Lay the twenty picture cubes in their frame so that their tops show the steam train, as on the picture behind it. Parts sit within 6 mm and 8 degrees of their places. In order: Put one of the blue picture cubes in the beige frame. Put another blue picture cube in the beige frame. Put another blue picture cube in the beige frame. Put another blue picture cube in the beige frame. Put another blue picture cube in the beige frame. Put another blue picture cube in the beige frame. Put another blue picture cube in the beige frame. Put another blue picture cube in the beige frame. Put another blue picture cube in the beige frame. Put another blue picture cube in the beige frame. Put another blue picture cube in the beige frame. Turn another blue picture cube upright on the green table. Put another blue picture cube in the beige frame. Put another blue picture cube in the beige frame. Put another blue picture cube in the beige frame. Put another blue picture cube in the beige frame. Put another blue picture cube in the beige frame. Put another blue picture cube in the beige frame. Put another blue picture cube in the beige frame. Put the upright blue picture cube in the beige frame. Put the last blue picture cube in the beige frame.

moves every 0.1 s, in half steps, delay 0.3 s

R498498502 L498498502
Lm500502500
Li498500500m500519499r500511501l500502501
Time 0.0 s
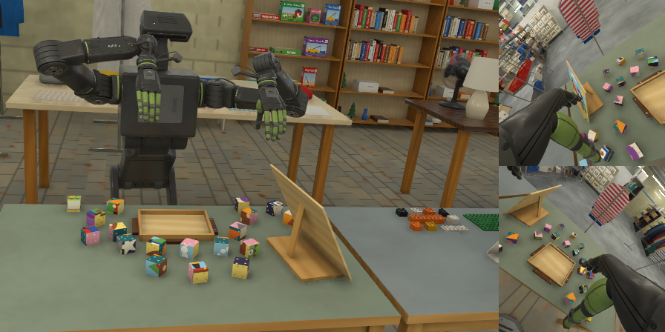C519 R436608664500600501530501405096t515488623i521606624m504606625r487607622l472604602e357571658 L525609654500600500470500595096t515512623i521394624m504394625r487393622l472396602e554601731

Li496500500m500544485r500542494l502524507
Li495500500m501555462r502563467l506554496
Lm502541456r503551448l507561468
Li498500500m502518469l505539455
Lm501504487l501511465
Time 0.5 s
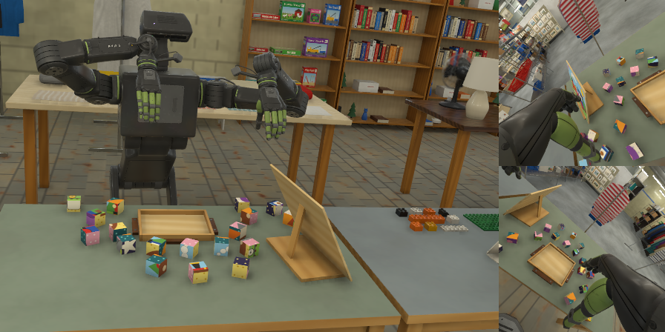C519 R436608664500600501530501405096t515488623i521606624m504606625r487607622l472604602e357571658 L525609654500600500470500595081t515512623i517394624m504439609r488437614l474423609e554601731

Lm500501494l500499483
Lm500500495r500500495
Rm500498500
Ri498500500m500481499r500489501l500498501
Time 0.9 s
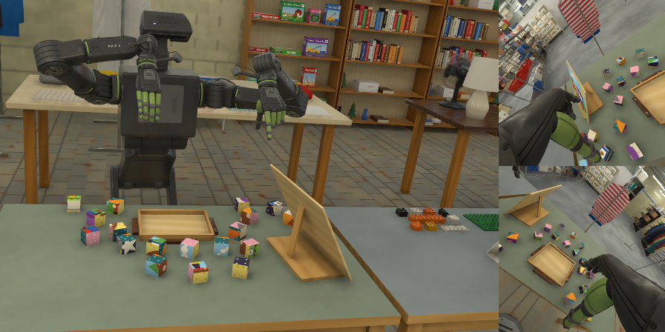C519 R436608664500600501530501405096t515488623i521606624m504606625r487607622l472604602e357571658 L525609654500600500470500595072t515512623i516395624m506456578r490460571l478461563e554601731

Ri496500500m500456485r500458494l502476507
Ri495500500m502445462r502437467l506446496
Rm502459456r503449447l507439468
Ri498500500m502482469r502476456l505461455
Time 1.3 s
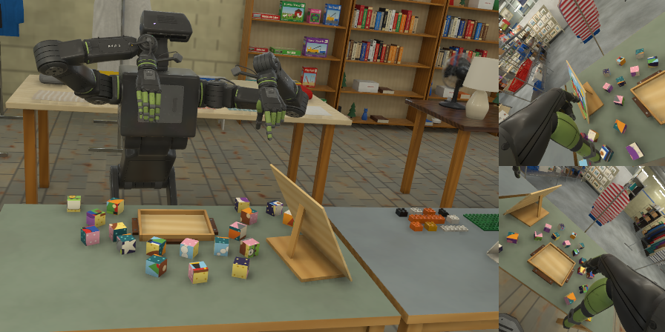C519 R436608664500600501530501405092t515488623i519606624m504584623r487590622l472598605e357571658 L525609654500600500470500595072t515512623i515395624m506456574r490460566l478461560e554601731

Rr501496479l501489465
Rm500499494l500501483
Rt500501500i500499500m500500495r500501495 Lt500499500i500501500
R490504494500496500500t500511501i500489501r500501496l501500497 L508506502502504500500t500488501i500511501
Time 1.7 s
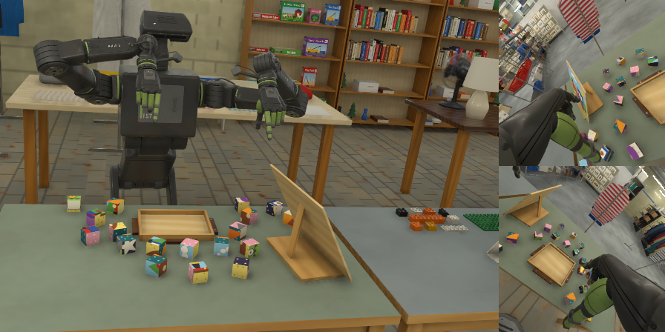C519 R436608664500600501530501405072t515488623i516605624m506544579r490539571l479538566e357571658 L525609654500600500470500595072t515512623i515395624m506456574r490460566l478461560e554601731

R478512484502490500500t500514501i500488501 L524522502504512500500t500488501i500512501
R461522467504480502500t500515501i500485501 L548546503508522502500t500485501i500515501
R445532451506470502500t500513500i500486500 L570568503514532504500t500487500i500514500
R433542439508464504500t500505500i500498500 L588584504518540502500t500487500i500512500
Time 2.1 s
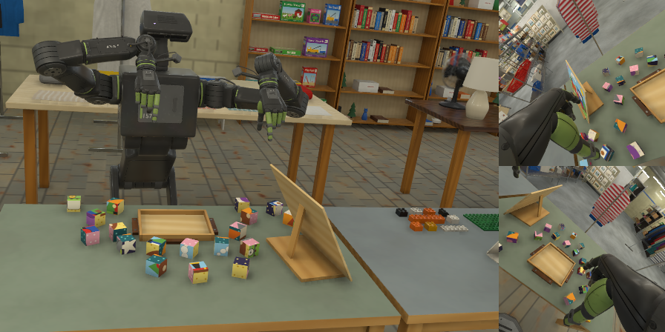C519 R434609663500600502533502406058t515497624i516595625m506544574r490540566l479539560e354573658 L528611654500600501474499597058t515503624i516404625m506456574r490460566l478461560e555602733

R423548430508458506500t500506500i500495500m500500498r500500498l500500498 L600596506520544500500t500494500i500505500m500500499r500499499l500500499
R419550426506456506500t500505500i500495500m501500500r500500499l500500499 L608604506520548498500t500496500i500503500m500501500r500499500
R419550426506456506500i500495500m500500501r500501500l500500501 L608606506520550496500t500497500i500504500r500500499
R419550426506454508500t499500500i500499500m500500501r500500501l500500501 L600600508518546494500i500505500m500500498r500500497l501500498
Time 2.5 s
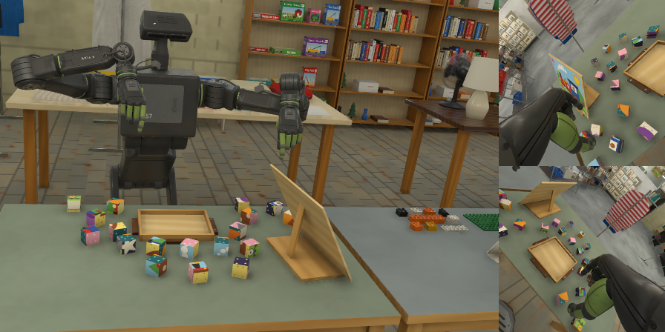C519 R420618650496600507556508418043t515508624i516587625m506544574r490540566l479539559e334589662 L547629655500599515502485599036t515489624i516419625m506456574r490460566l478461560e557609740

R419550426506454508500t500504500i500496500m500500499r500500499l500500499 L592590508516542492500t500499500i500503500m500499500r499500500l501500500
R419552428504454508500t500499500i499500500m500499500r500500501l501500500e476522522 L572570507514534494500i500498500r500500501
R419552428504454508500t501504500i500495500m500500499r500500499l500500499 L548548505510524494500r500500502e487500466
R419548428502454510500t500501500i500501500m500500501r500500501l500500501 L528524503504514494500m500500501
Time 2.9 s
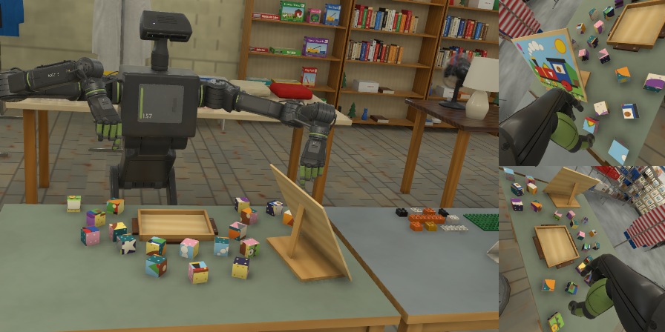C519 R403629634488599510580515441036t515512624i516581625m506544574r490540566l479539559e321600669 L569651657510596527534471590032t515486624i516423625m506456573r490460564l479461558e555614734

R419550430502454510500t500501500 L512508502
R423550430502454510500 L504500502500502498500
R423550430500454510500 L500498502
R423550430500454510500
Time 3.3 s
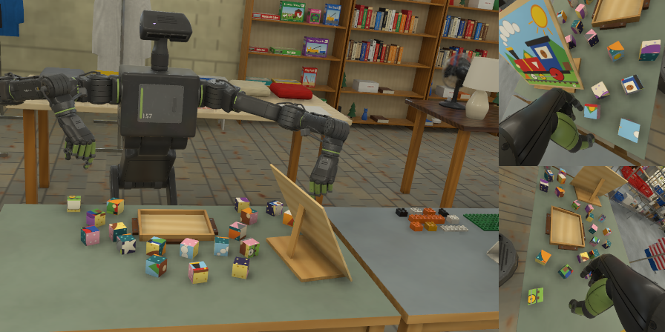C519 R386640618480598507593522471033t515514624i515579625m506543574r490540566l479539560e320604670 L577659658516594530543466584033t515486624i516420625m506456574r490460566l479461559e553614729

R421550430500454512500
R425546434498456512500
R431540441498460510500
R445532453498468508500
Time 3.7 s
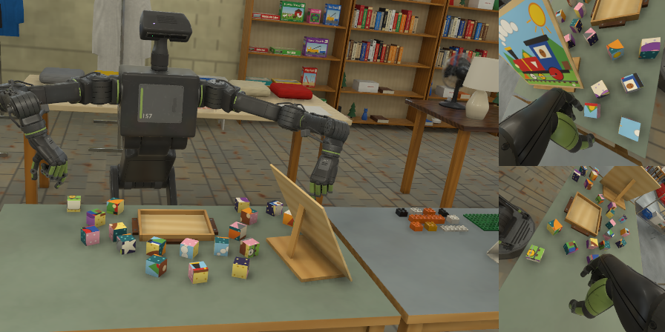C519 R369652602472596500596528504033t515514624i515580625m506544575r490540566l479539560e327607664 L577659658516594530543466583033t515486624i516420625m506456574r490460566l479461559e553614729

R463522469498478506500
R478510484498488504500
R490502494498494502500
R498498498
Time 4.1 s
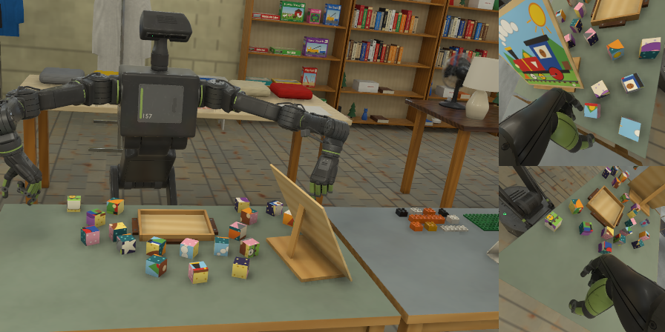C519 R357660591468594492591533526033t515514624i515580625m506544575r490540566l479539560e337609657 L577659657516594530543466583033t515486624i516420625m506456574r490460566l479461559e553614729

hold
hold
hold
hold
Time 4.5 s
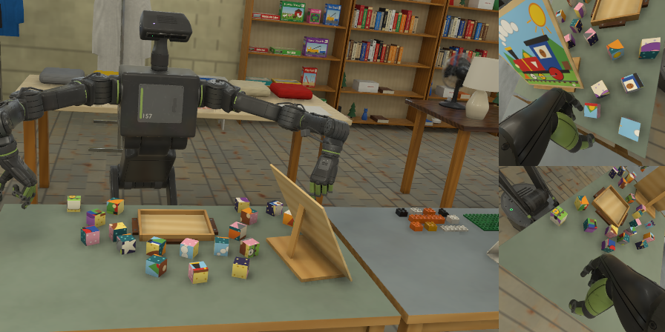C519 R355660589468594490590534528033t515514624i515580625m506544575r490540566l479539560e339609657 L577659658516594530543466583033t515486624i516420625m506456574r490460566l479461559e553614729

R498496502
R498496504 L498494504
hold
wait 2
R512496514500502500500 L498488496500490500500
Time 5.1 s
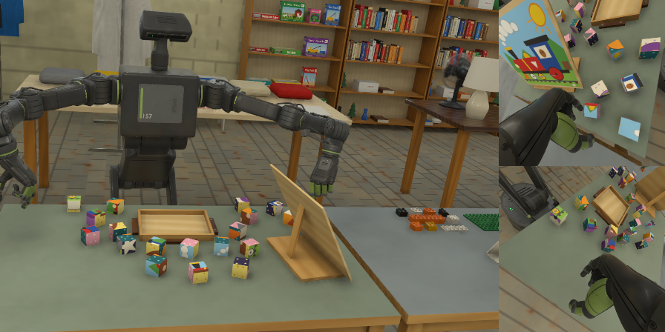C519 R355660589468594490590534528033t515514624i515580625m506544575r490540566l479539560e339609657 L577658658516594530543466583033t515486624i516420625m506456574r490460566l479461559e553614729

R525496529500506500500 L494476490500480500500
R543496545498512500500e458500523 L490460482500466500500
R557496559498516500500e453498529 L489450474500452500500
R569496573500518500500e459500527 L487444468500442500500
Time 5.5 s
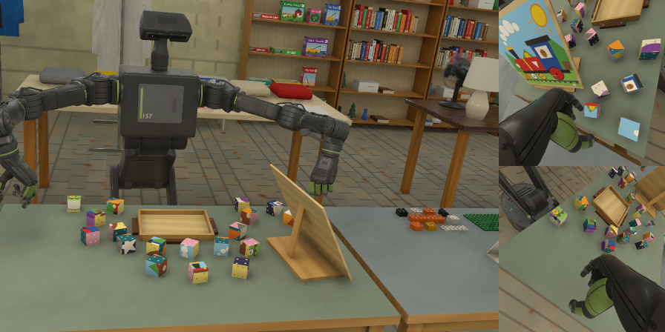C519 R357660591467594490590534527033t515514624i515580625m506544575r490540566l479539560e335609659 L576657657514594531539466585033t515486624i516420625m506456574r490460566l479461559e553613729

R576498580500518498500e468504523 L487444468500438500500
R580498582500520498500e474502521 L487452466500434500500
R580500582500520498500e486504512 L487466466500434500500
R582498580500520498500e492498506 L487478466500434498500
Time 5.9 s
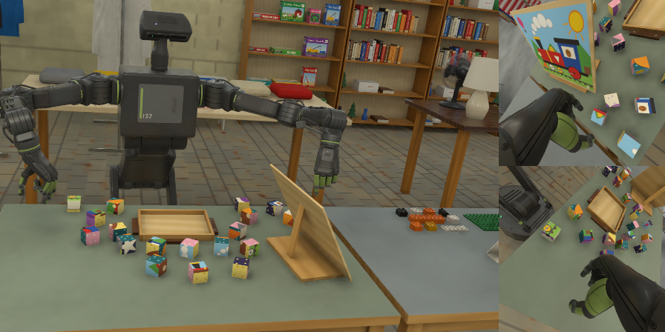C519 R370659605466594494592535516033t515514624i515580625m506544575r490540566l479539560e326609665 L573646651502594534505466594033t515486624i516420625m506456574r490460566l479461559e551608724

R580498582500522498500 L487492468500434498500
R578498582500522500500 L485498470500434500500
R580496582500520498500 L485496470500434500500
R580498580502520498500 L485498472500440500500
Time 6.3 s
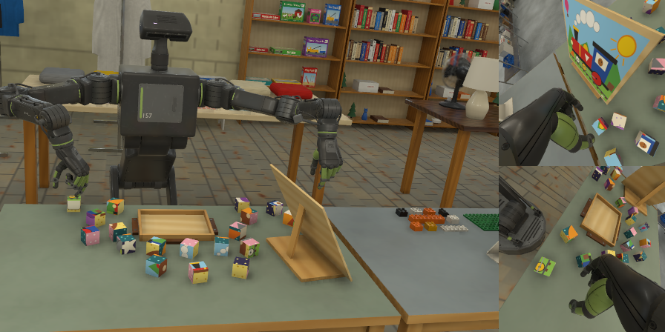C519 R388660622466594499594534502033t515514624i515580625m506544575r490540566l479539560e324609667 L570640643486594531460466585033t515486624i516420625m506456574r490460566l479461559e548606718

R580498580502522498500 L486498476500446500500
R578498580500520498500 L490498484500460500500
R578498582500520500500 L492498490500474498500
R578498582500522500500e563496463 L496498496500486498500
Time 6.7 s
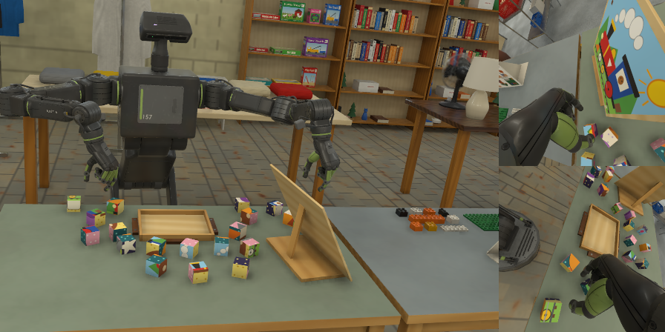C519 R405659640466594504593534488033t515514624i515580625m506544575r490540566l479539560e329609663 L567640636473594521426465558033t515486624i516420625m506456574r490460566l479461559e543605711

R580498582500522498500e579492462
R580498582500520498500
R576500580502520500500
R573496573500520498500
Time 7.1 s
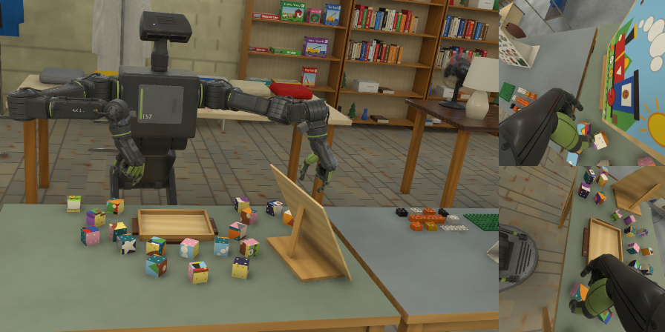C519 R420659655466594509591535475033t515514624i515580625m506544575r490540566l479539560e338609657 L565640634470594516417466544033t515486624i516420625m506456574r490460566l479461559e541604709

R563498563500518498500
R545498549500512498500
R529498533500508500500
R514500516
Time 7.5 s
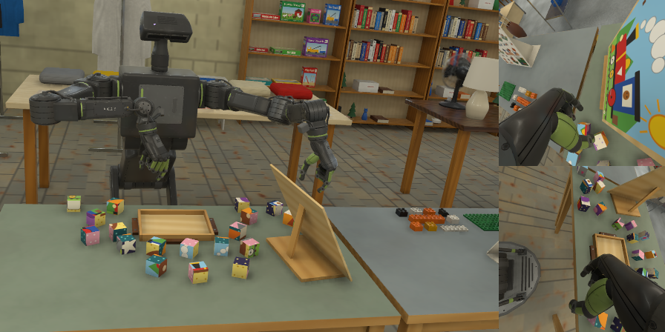C519 R439659674469594514586534461033t515514624i515580625m506544575r490540566l479539560e363609649 L566640634470594516417466544033t515486624i516420625m506456574r490460566l479461559e541604709

R504498506
R498498502500502498500
hold
hold
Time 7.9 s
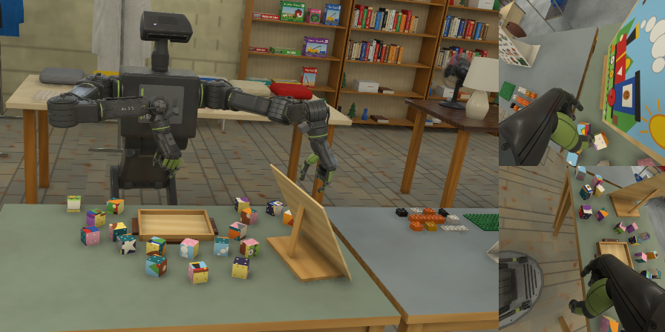C519 R445659680469594515583534457033t515514624i515580625m506544575r490540566l479539560e370609648 L566640634470594516417466544033t515486624i516420625m506456574r490460566l479461559e541604709

R498498502
hold
hold
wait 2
R496500500 L496496502
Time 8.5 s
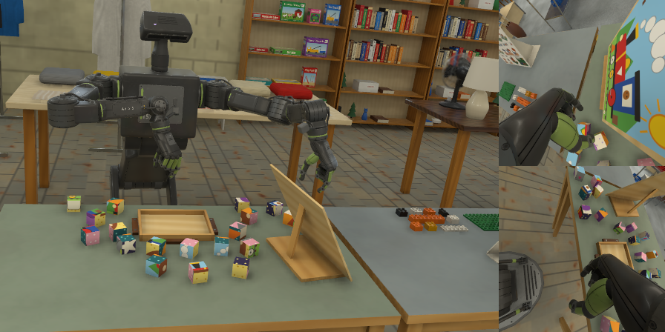C519 R445659680470594516583534456033t515514624i515580625m506544575r490540566l479539560e370609648 L566640634470594516417466544033t515486624i516420625m506456574r490460566l479461559e541604709

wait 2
R498498502
hold
R496498500500498500500 L494498502
R484498492498494496500 L484502512500506498500
R470498481496490492500 L472506523500514496500e527514535
R449498465494482486500 L451510541498526494500e539520557
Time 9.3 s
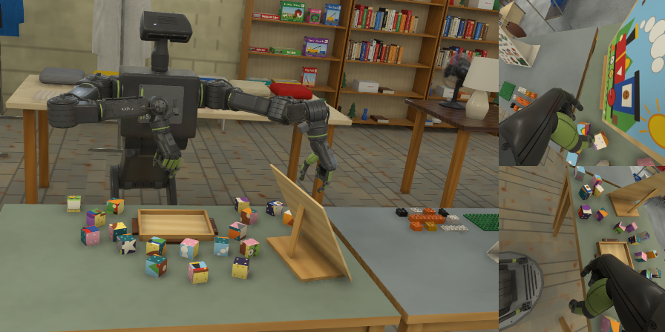C519 R445660680470594515583534457033t515514624i515580625m506544575r490540566l479539560e370609648 L565640634470594516417466544033t515486624i516420625m506456574r490460566l479461559e541604709

R433498453492474482500 L433516553498538492500e541526565
R419498442492470478500 L415524556498550490500e537524569
R413498438492466476500 L405528552496558488500
R415500438494468476500 L403534542494562486500
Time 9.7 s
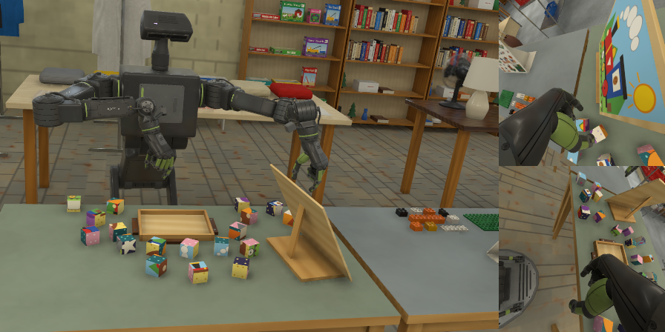C519 R435660672478597508591524467033t515514624i515580625m506544575r490540566l479539560e350610652 L556643641478595520425470559033t515486624i516420625m506456574r490460566l479461559e549609721

R425500442496472478500 L405534526494566486500
R447500457496478484500 L412534504492566488500
R465498471498484490500 L418534486490566490500
R482500488500492496500 L425534468488564492500
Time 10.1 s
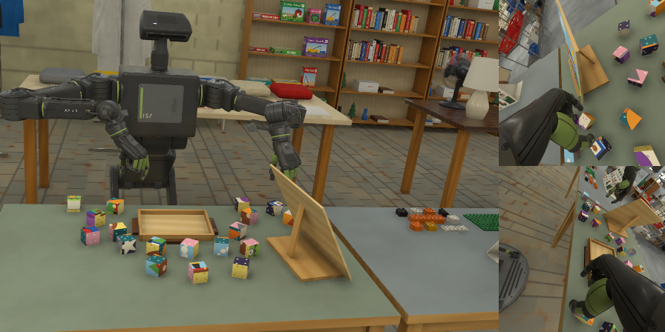C519 R419660659495600501599505488033t515514624i515580625m506544575r490540566l479539560e322612669 L537650650499598522456480588033t515486624i516420625m506456574r490460566l479461559e554613731

R494498496 L431534453486564494500
R498498500500498500500 L437530435486564494500
L446526421484562496500e473518451
L456524417486554498500e471514451
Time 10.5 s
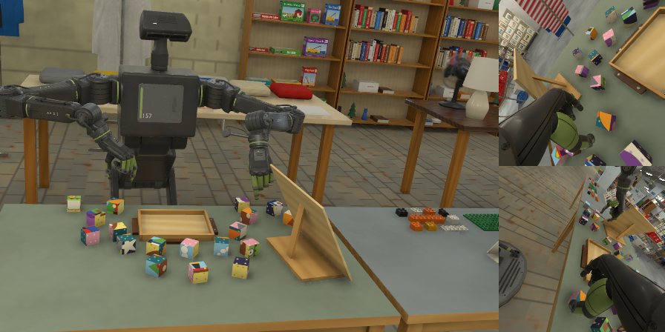C519 R414660655500600500600500495033t515514624i515580625m506544575r490540566l479539560e317612673 L521659643515598510502489599033t515486624i516420625m506456574r490460566l479461559e552618728

L468522421488546498500e467514449
L479516440490532500500e473512461
L489512462492518502500
L496506482496508500500
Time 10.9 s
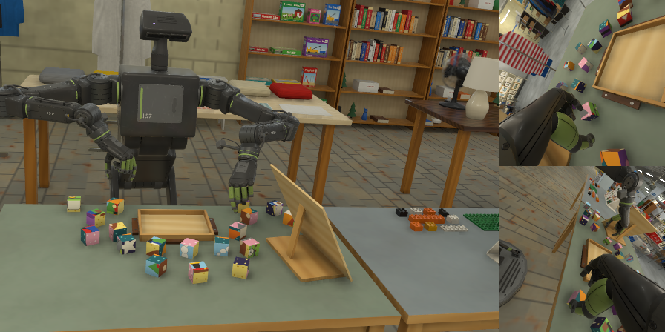C519 R414660655500600500600500496033t515514624i515580625m506544575r490540566l479539560e317612673 L511664625519598494542497591033t515486624i516420625m506456574r490460566l479461559e545621717

L498502494498504500500
hold
hold
hold
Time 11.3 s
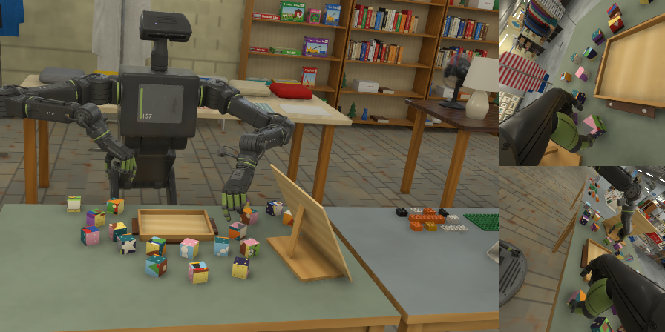C519 R414660655500600500600500496033t515514624i515580625m506544575r490540566l479539560e317612673 L509666619518598489551500586033t515486624i516420625m506456574r490460566l479461559e543623713

hold
hold
R502498504 L504498502
hold
R502498502
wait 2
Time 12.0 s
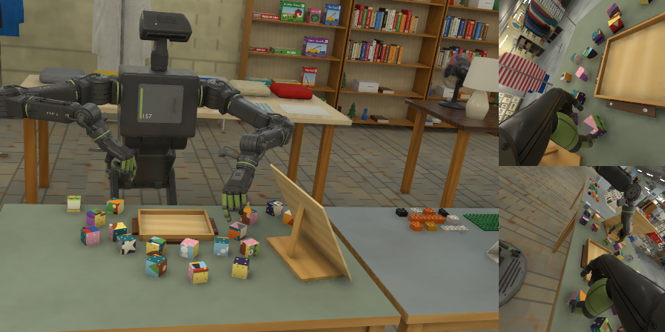C519 R414660655500600500600500496033t515514624i515580625m506544575r490540566l479539560e317612673 L509667619518598489551500586033t515486624i516420625m506456574r490460566l479461559e543623714

L500516502
L500534500t500495500i500505500
L500544500
L500544502500498500500t500495500
L498534502t500496500i500504500
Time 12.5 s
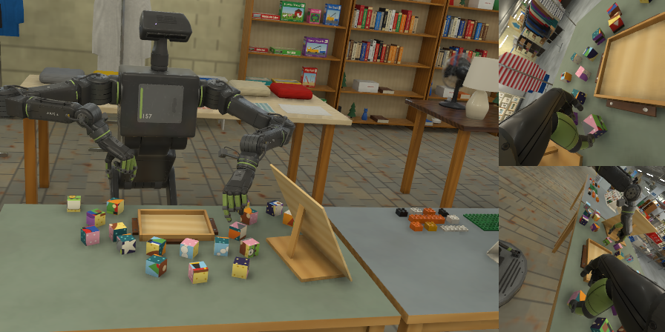C519 R415660655500600500600500496033t515514624i515580625m506544575r490540566l479539560e317612673 L509669619518598489551500586033t515486624i516420625m506456574r490460566l479461559e542625714

L498520502t500496500i500504500
L500506500t499496500i499504500
L500500502t499501500i499501500
Lt500499500i500501500m500500499r500500499
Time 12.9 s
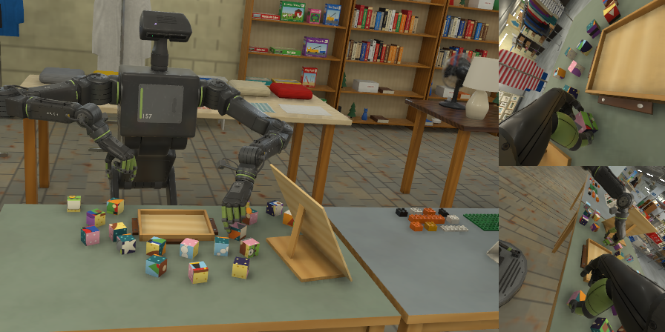C519 R415660655500600500600500496033t515514624i515580625m506544575r490540566l479539560e317612673 L509678619518598490550500587025t515481624i516426625m506456574r490460566l479461559e541628714

Lt501498500i501503500m500500498r500500498l500500499
hold
Lt500497500i500502500m500500498l500500499
Ll500500499
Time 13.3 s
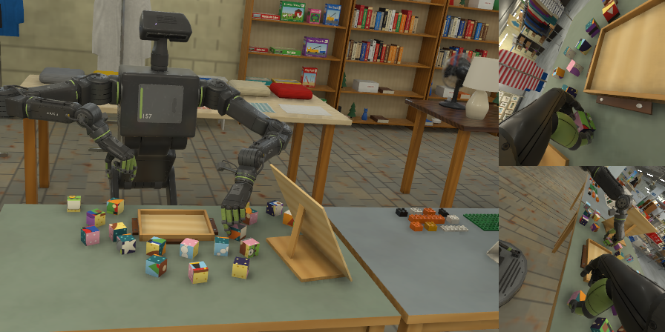C519 R415660655500600500600500496033t515514624i515580625m506544575r490540566l479539560e317612673 L509678619518598489550500587023t515480625i516427626m506456572r490460564l479461558e541628714

hold
L500492502
L500484502
L500476500
L498472502500502502500
L484456504504506506500
L466440507508512510500
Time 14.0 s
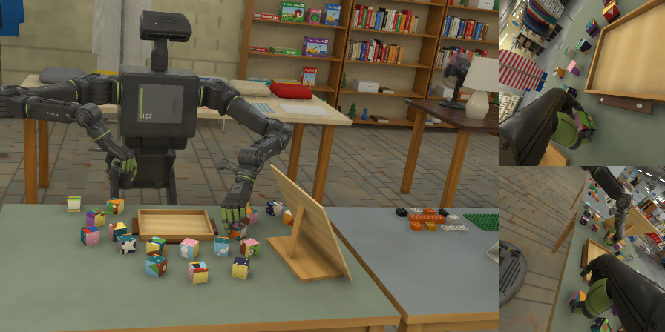C519 R415660655500600500600500496033t515514624i515580625m506544575r490540566l479539560e317612673 L509676619518598490550500587023t515479625i515427626m506456572r490460564l479461558e541627714

L440434513510522514500
L418442518512530516500e483476470
L400456520514536516500
L390470522512540512500
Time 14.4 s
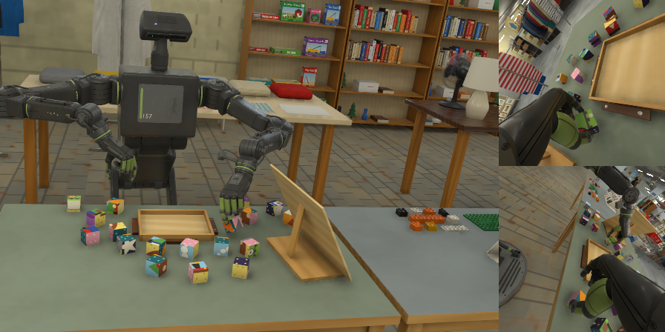C519 R415660655500600500600500496033t515514624i515580625m506544575r490540566l479539560e317612673 L504666620512599492556500583023t515479625i515427626m506456572r490460564l479461558e541624711

L383484524508542508500
L383494526502542504500
L383500526500542502500
L385500526500540500500
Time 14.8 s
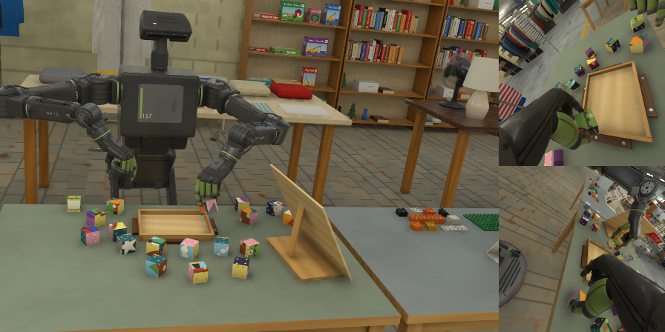C519 R415660655500600500600500496033t515514624i515580625m506544575r490540566l479539560e317612673 L481658624501600499576500564023t515479625i515427626m506456572r490460564l479461558e533622703

L391502524500538500500e443500461
L406502520500534500500
L432502517500524502500
L456502513500516502500
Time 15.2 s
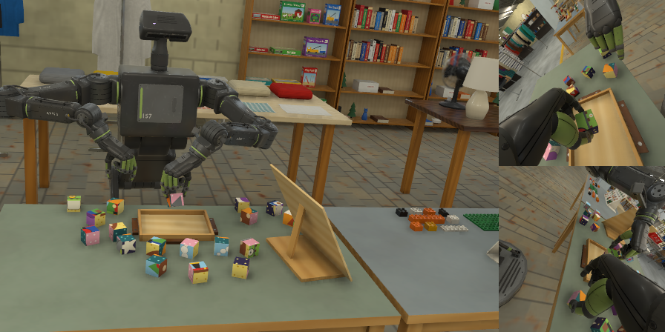C519 R414660655500600500600500496033t515514624i515580625m506544575r490540566l479539560e317612673 L456659630500600500593500538023t515479625i515427626m506456572r490460564l479461558e521623694

L480500508
L494498504
hold
L500498502
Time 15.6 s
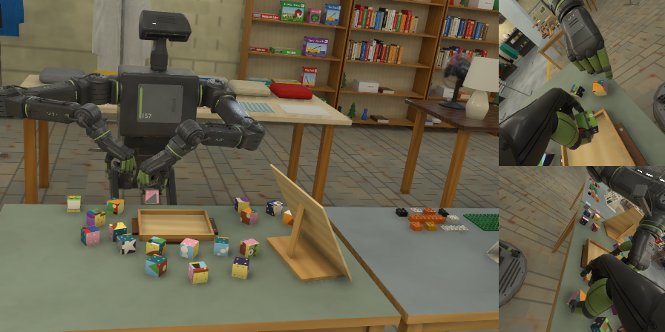C519 R414660655500600500600500496033t515514624i515580625m506544575r490540566l479539560e318612673 L442660632500600500598500522023t515479625i515427626m506456572r490460564l479461558e514624690

hold
hold
hold
L504502494524500504500t500496499i500505499m500500499r500499499l500500499
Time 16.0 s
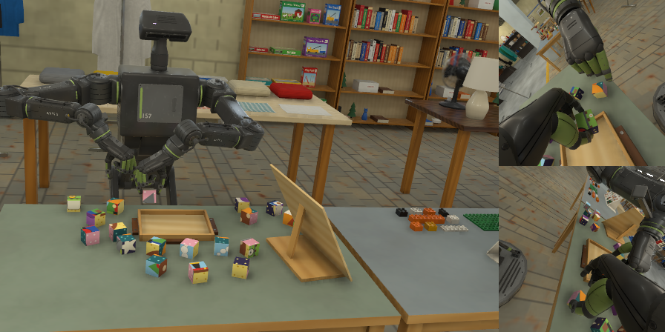C519 R414660655500600500600500496033t515514624i515580625m506544575r490540566l479539560e318612673 L441660632500600500598500522023t515479625i515427626m506456572r490460564l479461558e514624690

L506504486550500511500m500500498r500499498l500499498
L502502486554500513500t500494499i500506499m500500498
L502502490548502511500m500500498r500500498
L502506496534500507500t501494499e432478479
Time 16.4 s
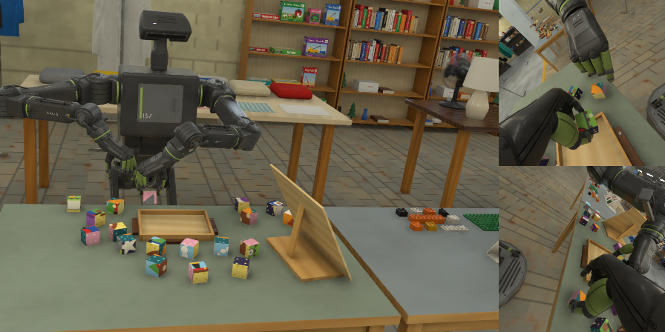C519 R414660655500600500600500496033t515514624i515580625m506544575r490540566l479539560e318612673 L442661631496598518598500522022t515479625i515428625m506456571r490459563l478461557e507624687

L502512500
L504522502
L504536502e492506498
L500542504e494504498
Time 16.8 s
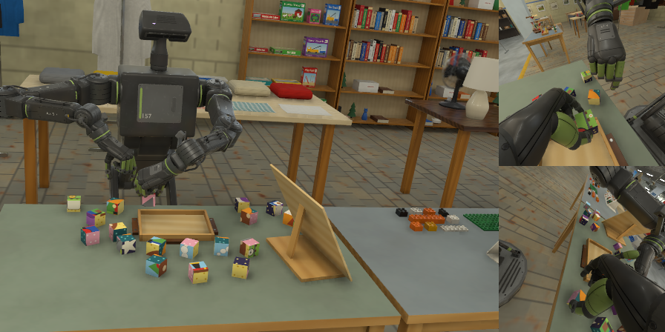C519 R414660655500600500600500496033t515514624i515580625m506544575r490540566l479539560e318612673 L442662630491590542598500522022t515479624i515428625m506456569r490459561l478460556e494621683

L496538510e502506500
L492532514e504510502
L492520512
L496508508t500497500i501503500
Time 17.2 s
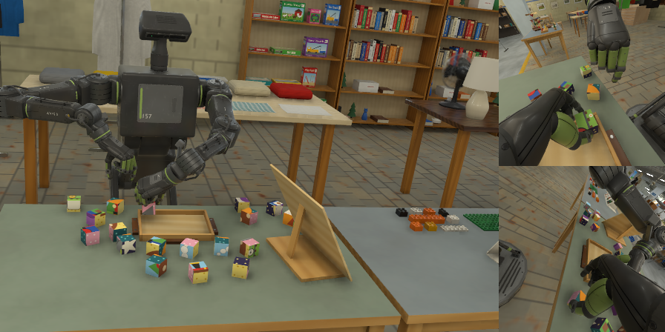C519 R414660655500600500600500496033t515514624i515580625m506544575r490540566l479539560e318612673 L441671631491590542598500522022t515479624i515428625m506456569r490459561l478460556e494622683

Lt500499500i500499500
L500492504t500502500i500497500
L500484502t500504500i499495500
L500472502t500507500i500493500m500500501r500500501l500500501
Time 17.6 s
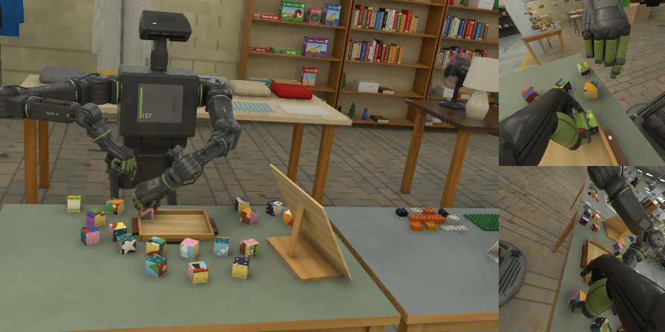C519 R415660655500600500600500496033t515514624i515580625m506544575r490540566l479539560e318612673 L440674632491590542598500522023t515480625i515428626m506456569r490459561l478460556e495624684

L500462502m500500503r500500502l500500502
L512454504500494500500t500503500m500500504r500501503
L528450509498486500500m500500504r500500502l500500502
L552454511496472500500r500500502e595482528
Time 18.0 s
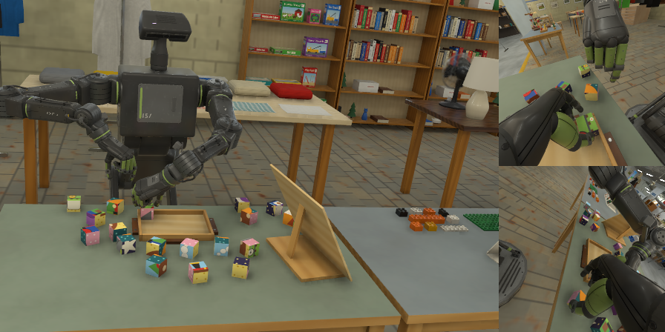C519 R414660655500600500600500496033t515514624i515580625m506544575r490540566l479539560e318612673 L440669632491590542598500522032t515486625i515421626m506456570r490459562l478460557e496621683

L574464518494456498500r500500502e627482553
L596476524494444496500m500500501
L605488526494436496500l501501501
L611496528494432496500
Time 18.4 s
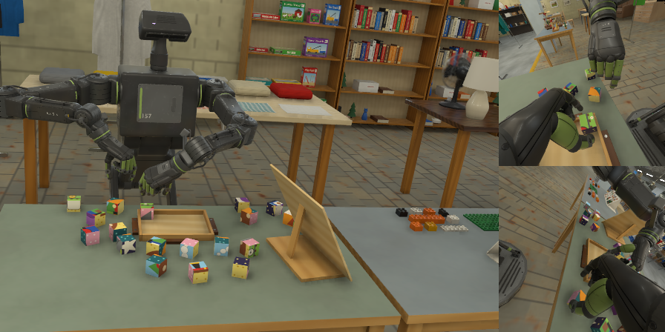C519 R414660655500600500600500496033t515514624i515580625m506544575r490540566l479539560e318612673 L450660634484592537591500542034t515487625i515420626m506456574r490460565l478460558e516618690

L611498528494432494500e598472600
L611496528494430492500
L607496528496430492500
L607496528498432492500
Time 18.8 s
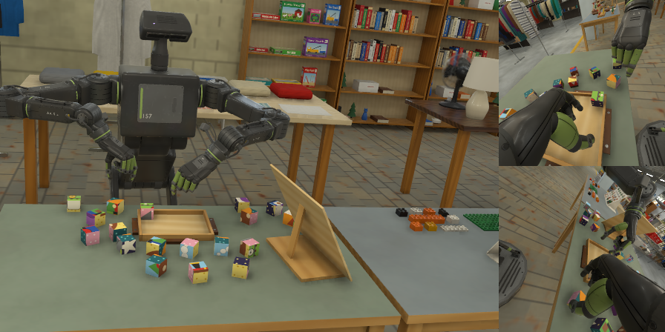C519 R415660655500600500600500496033t515514624i515580625m506544575r490540566l479539560e317612673 L473659639473594520560500580034t515487625i515420626m506456574r490460566l479461559e542614711

L609496528498432490500
L607498526500430490500
L605498526502430490500
L608498524502430490500
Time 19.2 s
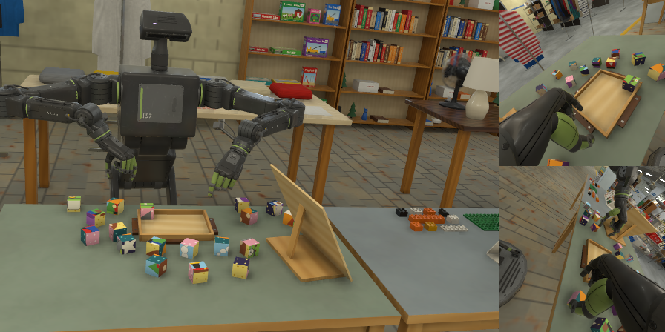C519 R415660655500600500600500496033t515514624i515580625m506544575r490540566l479539560e317612673 L497658644473596503512500599034t515487625i515420626m506456574r490460566l479461559e554608731

L608496522504430490500e509490534
L608498522506430490500e506488522
L608498520506430490500
L608498518506430490500
